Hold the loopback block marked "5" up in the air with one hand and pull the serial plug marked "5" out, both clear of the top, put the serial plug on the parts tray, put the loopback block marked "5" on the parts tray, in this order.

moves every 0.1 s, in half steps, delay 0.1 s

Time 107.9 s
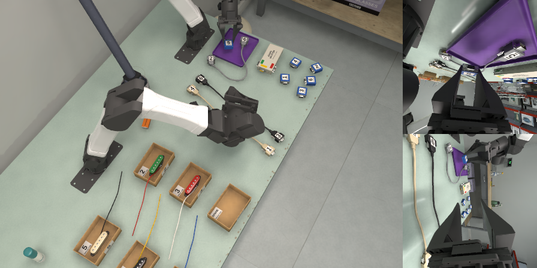C561 R510751421527532591511405530046 L509778496498581442600501499032

L499536498
L499538496502502499500
L499534496
L499530496
L501526498500500500500
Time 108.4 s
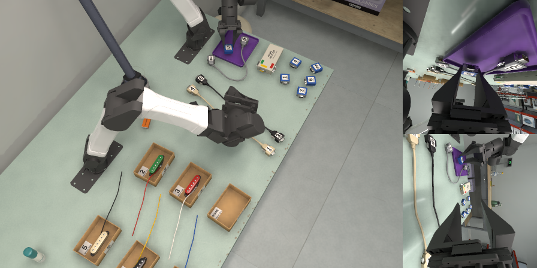C561 R510751421527532591511405530046 L509784496498581442600501498032

L499520496
L497514497
hold
hold
L495510497501500502512
hold
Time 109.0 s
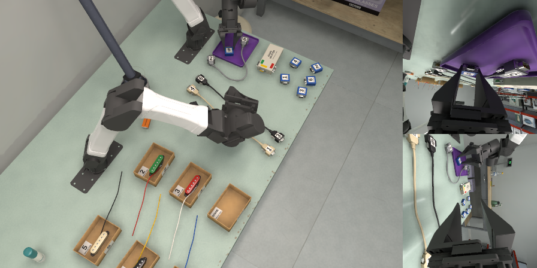C561 R510751421527532591511405530046 L510787495499582442600500498032

hold
hold
L498492499
L502468499
L512434497494492500500
L529406494484476496500
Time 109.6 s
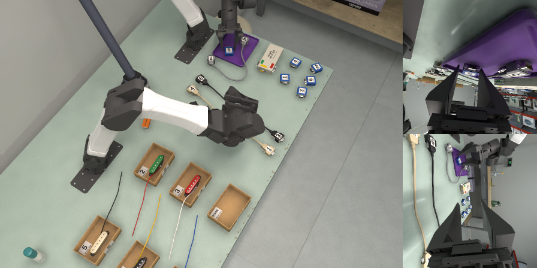C561 R511751421527532591511405530046 L509786495498581442600501498044

L533400491478466496500
L529412492477466498500
L519438493481476499500
L511464495
hold
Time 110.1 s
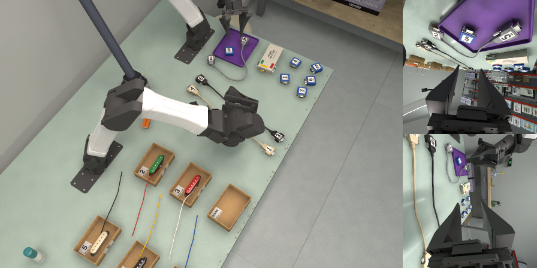C561 R511751421527532591511405530046 L515767494512573433599500517044

hold
hold
hold
hold
hold
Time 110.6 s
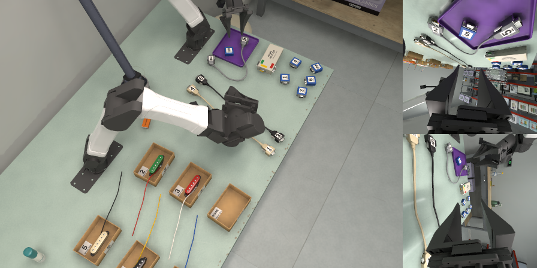C561 R511751421527532591511405530046 L515766494512572432598500518044

hold
hold
hold
hold
hold
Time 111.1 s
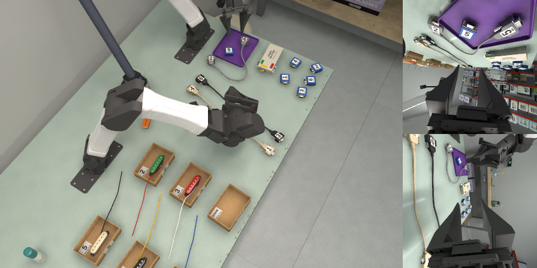C561 R511751421527532591511405530046 L515766494512572432598500518044

done
